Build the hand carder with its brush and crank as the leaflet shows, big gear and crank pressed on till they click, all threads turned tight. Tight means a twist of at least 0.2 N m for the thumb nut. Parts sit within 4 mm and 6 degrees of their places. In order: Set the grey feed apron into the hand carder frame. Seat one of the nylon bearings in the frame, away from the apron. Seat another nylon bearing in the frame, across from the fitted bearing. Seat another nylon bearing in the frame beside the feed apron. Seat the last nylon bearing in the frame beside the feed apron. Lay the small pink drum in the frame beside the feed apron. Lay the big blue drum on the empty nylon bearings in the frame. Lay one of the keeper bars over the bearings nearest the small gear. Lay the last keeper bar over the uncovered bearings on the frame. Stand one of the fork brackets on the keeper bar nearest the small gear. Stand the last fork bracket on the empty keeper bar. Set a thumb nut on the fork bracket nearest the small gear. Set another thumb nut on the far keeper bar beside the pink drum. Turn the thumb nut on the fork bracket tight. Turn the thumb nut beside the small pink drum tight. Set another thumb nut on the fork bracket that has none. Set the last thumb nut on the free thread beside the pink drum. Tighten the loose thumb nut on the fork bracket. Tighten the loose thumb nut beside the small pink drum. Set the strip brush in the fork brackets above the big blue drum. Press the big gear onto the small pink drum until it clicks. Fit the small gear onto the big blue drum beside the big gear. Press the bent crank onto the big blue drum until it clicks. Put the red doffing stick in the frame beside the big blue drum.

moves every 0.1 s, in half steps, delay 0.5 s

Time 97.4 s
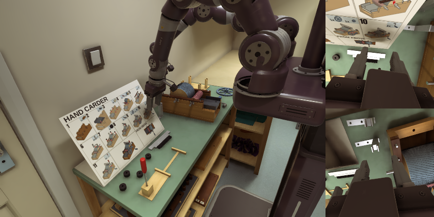C529 R486604487501600500556499583050e541507473 L477606446482597515563499578050e517491414

hold
hold
hold
R504498501
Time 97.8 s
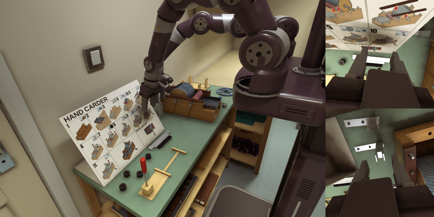C529 R485618485500600500556500583050e539518473 L473606445480597516564500577050e515491412

R503498503 L504496501
hold
hold
R502516501500500500486
R500534500
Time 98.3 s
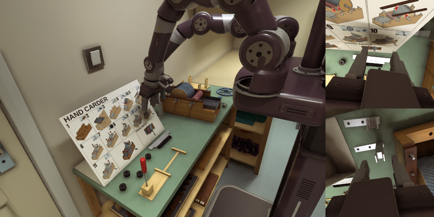C529 R485618485500600500556500583050e539518473 L473606444480597516564500577050e515491412

R500540500
R500534500
R502518501
R503504499500500500464
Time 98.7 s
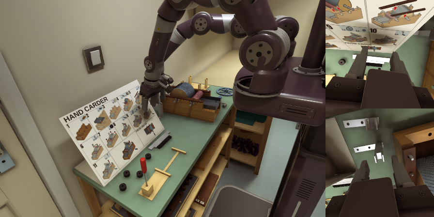C529 R485618486500600500556500583050e539518473 L473606445480597516564501577050e515491412

hold
hold
hold
hold
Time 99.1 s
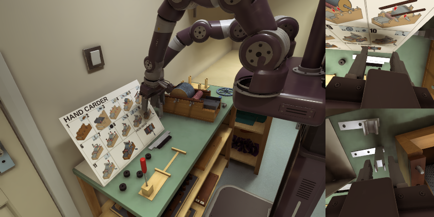C529 R484626486501600500556500583036e538526473 L473606445480597516564500577050e515491412

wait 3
R502492501
R502470501
R503442499
R507412498502500505500
R510390497503500510500 L503494499
R508378497502500507500 L504472500
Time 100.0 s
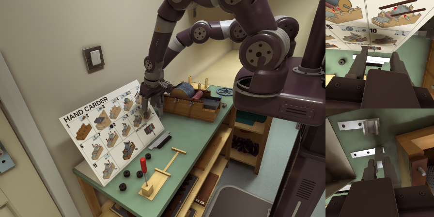C529 R484627486501600500556500583020e538527473 L473606445480597516564500577050e515491412

R508378501501500503500 L504446500
R518380509502500505500 L503420503
R531390519503506510500 L501404513
R542418530499532508500 L500412543
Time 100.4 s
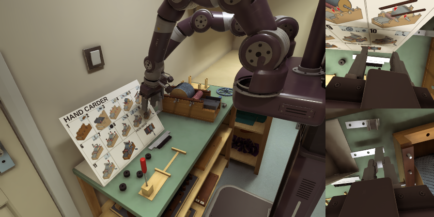C529 R485613486497600501556501583020e539516473 L473606445480597516564500577050e515491412

R547450540495558502500 L500432577
R552476553493572495500 L496462602
R557488561491576490500 L495484612503500499500
R563494564491578494500 L496496614
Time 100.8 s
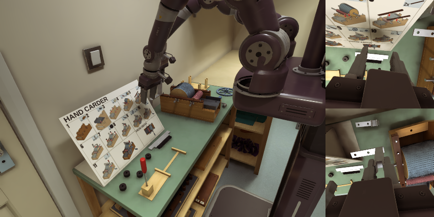C529 R487587487492600502556503583020e546494472 L473593445480597516564500577050e519484410

R568496563496578499500 L498500613502502501500
R572498563496576494500 L501512608
R569498564495576491500 L500530599
R564500562496576494500 L499554575
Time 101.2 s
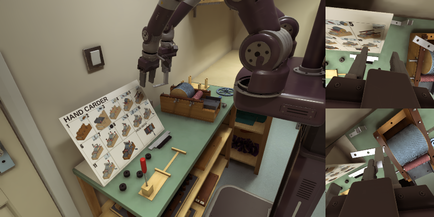C529 R497578496493600503585505552020e555482475 L472581462480597515563501577050e522480414

R558506555499572497500 L498574549
R547524540501552498500 L498586523
R535544527501530498500 L500590504
R519552512500514500500 L501590498
